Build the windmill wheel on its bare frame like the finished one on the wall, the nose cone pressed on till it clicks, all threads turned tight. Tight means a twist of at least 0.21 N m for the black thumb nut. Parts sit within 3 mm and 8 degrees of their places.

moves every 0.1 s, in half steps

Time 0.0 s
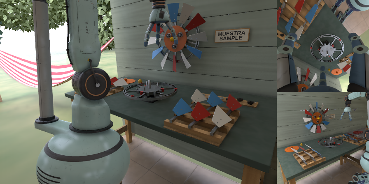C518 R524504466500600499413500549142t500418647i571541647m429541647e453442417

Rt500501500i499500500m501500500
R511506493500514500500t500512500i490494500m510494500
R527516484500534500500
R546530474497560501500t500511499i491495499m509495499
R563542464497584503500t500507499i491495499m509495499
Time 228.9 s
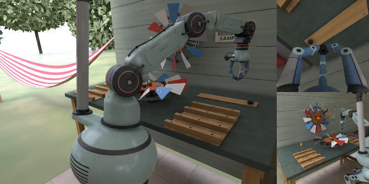C518 R632556482500600501523499597022t500482646i517510647m484509646e554489447

R396466545500420500500t500525484i465479471m534484474
R384486549498422499500t500528482i462478467m536483471
R379498551497424501500
R379500551499426502500t500527483
R381500550499426502500
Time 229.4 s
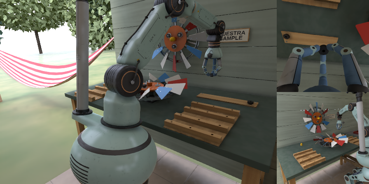C518 R600554495500600500452500588021t500483645i517510647m485510645e533467449

R379498549500426500500
R379498549500426500500
R379500549499426502500
R379500551499426502500
R381500552501426503500
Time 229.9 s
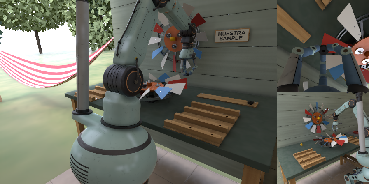C518 R567554509501600500406501535021t500483645i517510647m485510645e516457449

R381498550501426503500
R379498549500426500500
R379500549500426500500
R381500552501426503500
R381500550501426503500
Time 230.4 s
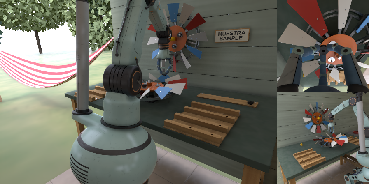C518 R534554522500600500406500466021t500483645i517510647m485510645e505454450

R381500550499426502500
R389500546500432500500
R404502541502440501500
R436512528501460503500
R467524515501480503500
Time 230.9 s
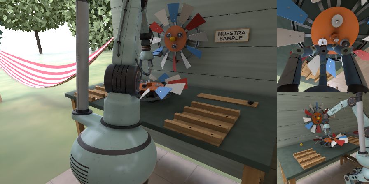C518 R510555533501600500436500423021t500483645i517510647m485510645e498455455

R487518506501492503500
hold
hold
Ri461479466m536483472
hold
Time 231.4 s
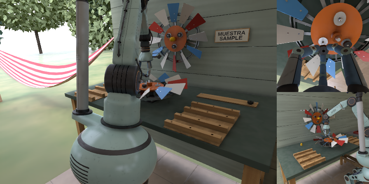C518 R509557533500600500438500422021t500483645i517510647m484510645e497455456

hold
hold
R500518500
R499534502t501526484
R499534502
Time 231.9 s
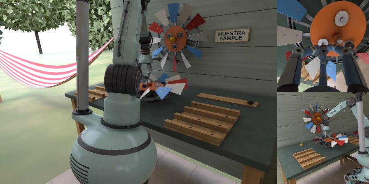C518 R509561533500600500438500422021t500483645i517510647m484510645e498456458

R500526500
R500518500
R500514500500494500500
R500516500501464498500
R500516500501440498500
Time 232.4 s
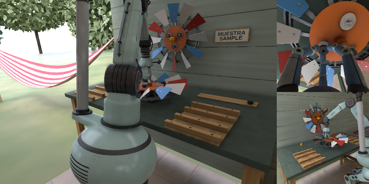C518 R509566533500600500452500412021t500483645i517510647m484510645e498458460

R500510500500456500500
hold
R501502498500498500500
hold
R503502499500508500500
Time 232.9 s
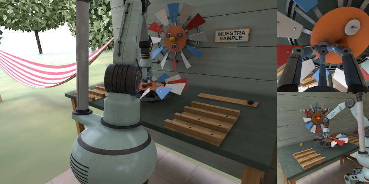C518 R509567533500600500465500406021t500482645i516511646m483508646e498458461

R503502499500550500500
R503502499500596500500
R503502499500618500500
R503502499499620502500
R503502499499620502500t501526485i463477467m538485472
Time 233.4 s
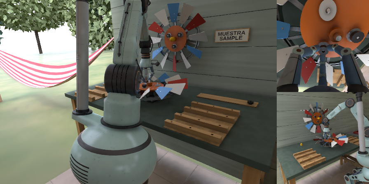C518 R509567533500600500405500470021t500483645i516511646m483509646e498458461

R503502499500622500500
R501502498500624500500
R501502496500620500500
R501502496499620502500
R501502498499620502500
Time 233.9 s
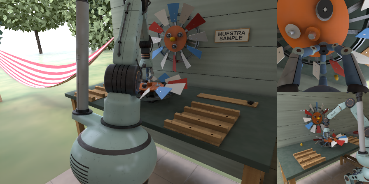C518 R509567533500600500432499573021t500483645i517510646m485510646e498458460

R501502498497622501500
R499502497498620499500
R499502497500620500500
R498502499500620500500
R498502499499622502500
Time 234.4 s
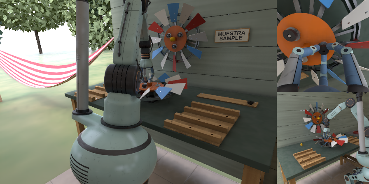C518 R509567532500600500527500596021t500482645i519508646m486512645e498458460

R500502500499620502500t501526485i459481466m534481473
R499502502500620500500t501525485i457485465m531476473
R499500504500620500500t501525485i455491466m526473475
R499500504500620500500t502525485i454493466m524471475
R500500504500618500500t502525485i454494466m524470475
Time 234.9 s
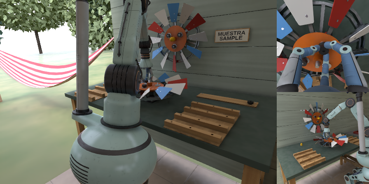C518 R508567532500600500600500506021t500483645i520501645m491516644e498458461

R500500504500616500500t502525485i454495467
R501500503500618500500t502525484m525470473
R504500501499620502500t502525484i455494466m527470472
R502502501499618502500t502520489i462491474m526478479
R501502498500620500500t501507497i488496495m511493495
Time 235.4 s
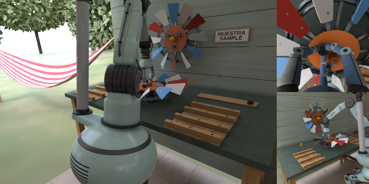C518 R509567534500600500550500413021t500483645i516507645m484512646e498458461

R499502497500612500500t500499500i503498501m503502500
R498502499500570500500t500497500i505499501m501503500
R500502500500526500500t500497500i504501500m499503500
hold
Rm499502499
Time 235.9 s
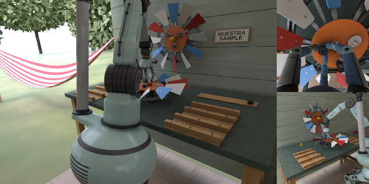C518 R509568533500600500509500400028t500479646i522505646m484516646e498458461

R500498500500490500500t500499500i501502500m497500500
R501490498500450500500t500498500i500504500m496498500
R501482498501406498500t500497501i500505501m495497501
R501486498501384498500i500505501m496497501
R500496500500382500500t500498501
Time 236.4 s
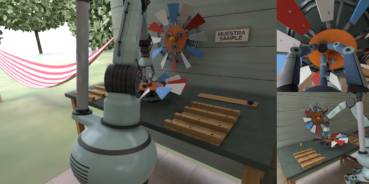C518 R509565533500600500571500430033t500476646i522511646m479514647e498457460

R502500501500382500500i500502500
R502500501500382500500
R500500500500380500500i500501500
R500500500500382500500
R500500500500380500500
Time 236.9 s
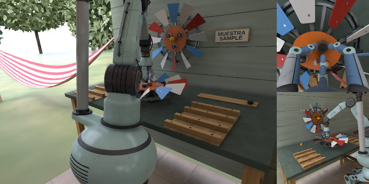C518 R509565533500600500597500523034t500475647i522512646m478513647e498457460

R500500500501382498500
R500500500503382499500
R500500500500380500500
R500500500500380500500
R500502500500380500500
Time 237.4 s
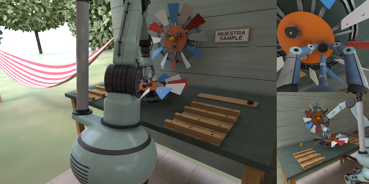C518 R509565533500600500510500599034t500475647i522512646m478513647e498457460

R500500500501380498500
R500500500501380498500
R498500499500382500500
R500500500500382500500
R500500500501382498500
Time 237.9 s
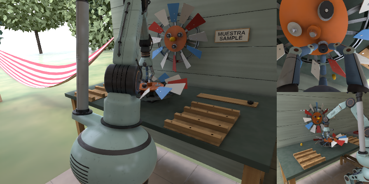C518 R509565533500600500415500552034t500475647i522512646m478513647e498457460

R500500500501382498500
R500500500500382500500
R500500500500380500500
R500500500501380498500
R500500500501380498500
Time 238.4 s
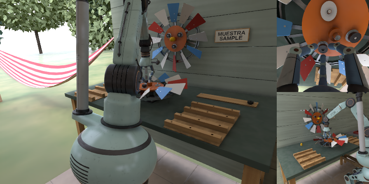C518 R509565533500600500415500447034t500475647i522512646m478513647e498457460

R500500500500382500500
R500502500500388500500t500505500i496498500m504497500
R500506500502432501500
R500510500502476501500t500505500i496498500m505497500
R500508500t500505500i496498500m505497500
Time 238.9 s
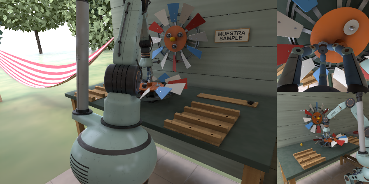C518 R509566533500600500465500406026t500479647i518511647m482511647e498458460

Rt500500499i496498500m500499500
R501504498t500502499i499499500m502498499
R501504498498508499500t500514494i485491492m517490491
R500504500498550499500t500526487i472484480m531483479
R500504500500596500500t500533479i464480469m539478467
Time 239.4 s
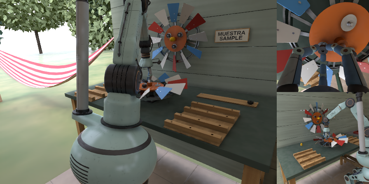C518 R509567533500600500443500418021t500482646i517508646m484511646e498458461

R501502498500616500500t500531480
R501502498499620502500i463483471m536475469
R498500499499622502500t500529482
R498500499500620500500i462484471m535474469
R500500500498618499500
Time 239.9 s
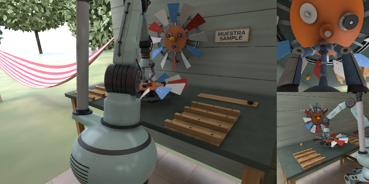C518 R509567533500600501400500505021t500483645i517507645m485512646e498458460

R500500500499620502500
R500500500499620502500i462485471m534473469
R500500500499618502500
R499500502499618502500
R501500503500620500500
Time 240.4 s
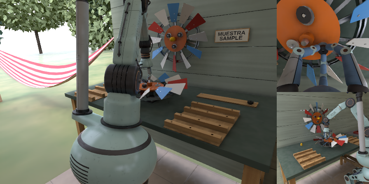C518 R509567533500600500471500596021t500483645i517507645m484512646e498458460

R502500501500620500500i462486471
R502500501499620502500
R504502501499618502500
R504500501500618500500
R504500501500618500500i461486470m534473468
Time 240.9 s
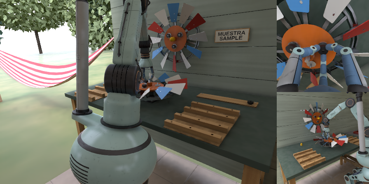C518 R508567533500600500574500567021t500483646i517508645m484511646e498458461

R504502500499620502500
R504500500499618502500
R504500500500620500500
R503502497500620500500
R503500497500620500500i462487471m535474469
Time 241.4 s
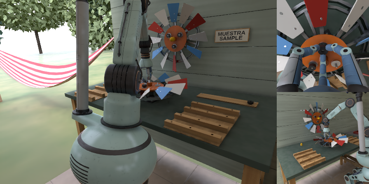C518 R509567533500600500593500463021t500482646i516508645m483510646e498458461

R503500497500618500500
R501502496500620500500t500523487i471486480m529480479
R501502496499618502500t500508497i489495495m511492495
R501502496499610502500t500499500i501500500m500501500
R501502498498570499500t500497500i503502500m498502500
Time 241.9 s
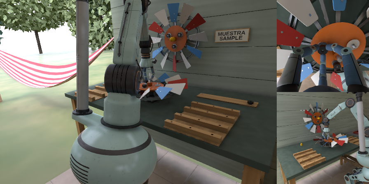C518 R509567533500600500514500401024t500480647i517508646m482511647e498458461

R499502497498528499500t500496500i504503500m497502500
R500502500500504500500
R500500500m498501500
R500498500500490500500
R500492500500450500500t500499500i501501501m499500500
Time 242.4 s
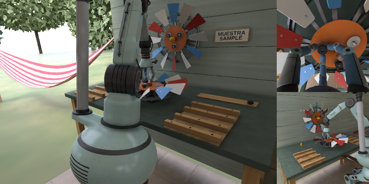C518 R509567533500600500517500401031t500476646i521511646m479513647e498458461

R500488500501406498500i501502501m499500500
R500492500501386498500t500499500
R500498500500380500500t500499500i501501500
R500500500500382500500
R500500500500380500500
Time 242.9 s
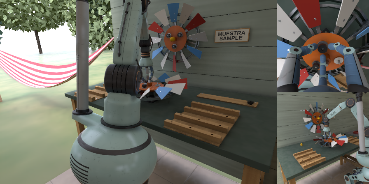C518 R509565533500600500595500468034t500475646i522513647m478512647e498457460

R500500500500380500500
R500500500500380500500
R500500500502382501500
R500500500502380501500
R501500498501382498500
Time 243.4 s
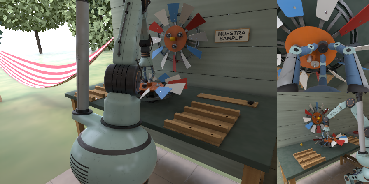C518 R509565533500600500570500571034t500475646i522513647m478512647e498457460

R500500500501382498500
R500500500500382500500
R500500500500380500500
R500500500501382498500
R500500500501382498500
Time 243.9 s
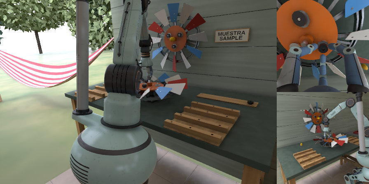C518 R509565533500600500466500594034t500475646i522513647m478512647e498457460

R500500500500384500500
R500500500500380500500
R500500500501380498500
R500500500501380498500
R500500500500382500500
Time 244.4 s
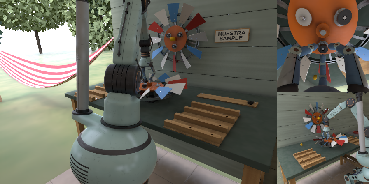C518 R509565533500600500401500511034t500475646i522513647m478512647e498457460

R500500500500382500500
R500500500501380498500
R500500500501382498500
R500500500500380500500
R500502500500390500500t500505500i496498500m504498500
